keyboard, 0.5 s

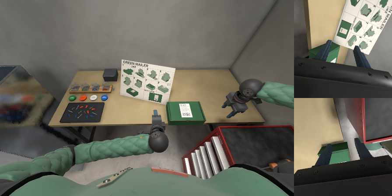R 485 607 366, 0 100 0, 1 0 -100, 60. L 47 620 337, -1 50 87, 0 -87 50, 60. Base. Head -2 52. Camera 792, 0 79 61, 100 0 0

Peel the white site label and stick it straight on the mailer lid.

R> d17 r2 s3
